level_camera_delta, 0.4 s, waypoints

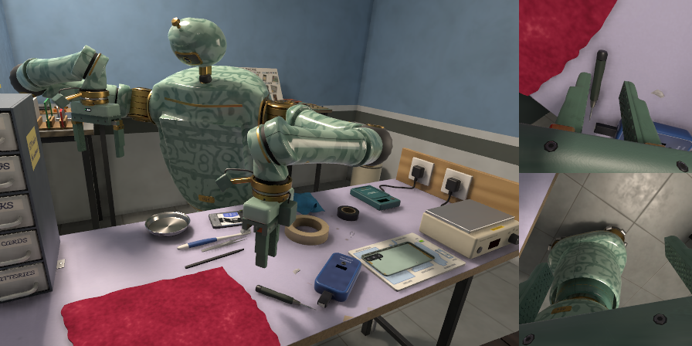R -407 244 796, -1 100 0, -96 -1 28, 110. L 30 337 491, 0 100 -1, 46 1 89, 30. Base. Camera 419, 2 34 94, 100 -5 0

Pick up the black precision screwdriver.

R500500500500501501500 L524525486 B500500500
